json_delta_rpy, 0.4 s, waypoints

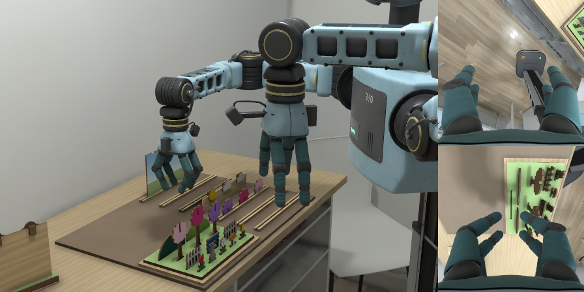R 509 -157 165, 0 2 -100, -80 60 2, 29, tips 19 -22 131, 19 22 131, -19 22 131, -19 -22 131. L 363 305 335, 0 0 -100, 0 -100 0, 112, tips 19 66 131, 19 -66 131, -19 -66 131, -19 66 131. Base. Camera 569 1188 676, -11 -95 -30, -99 12 -1

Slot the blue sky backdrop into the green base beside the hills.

{"right": {"position": {"x": -9.3, "y": -166.8, "z": 9.1}, "rotation": {"roll": -0.8, "pitch": -0.3, "yaw": -0.5}, "thumb": {"thumb_x": 0.0, "thumb_y": -1.0, "thumb_z": 0.1}, "index": {"index_x": 0.0, "index_y": 0.8, "index_z": 0.1}, "middle": {"middle_x": 0.0, "middle_y": -0.1, "middle_z": 0.1}, "ring": {"ring_x": 0.0, "ring_y": -0.3, "ring_z": 0.0}}, "left": {"position": {"x": 0.0, "y": -0.3, "z": 0.1}, "rotation": {"roll": 0.1, "pitch": -0.1, "yaw": 0.0}}, "base": {"forward": 0.0, "left": 0.1, "turn_left": 0.0}}
